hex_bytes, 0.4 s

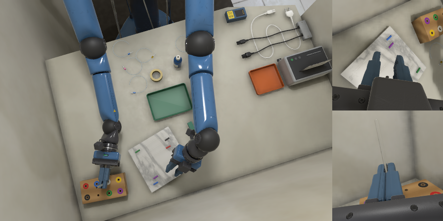R -243 924 -118, -8 -15 -99, -100 0 8, 4. L 17 911 -63, -46 76 -46, -87 -27 41, 27. Base. Camera 1042, -1 98 17, 100 1 0

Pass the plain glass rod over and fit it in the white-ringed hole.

7A77FE7F4800800800FFF7C37E484D800800800B73800800800
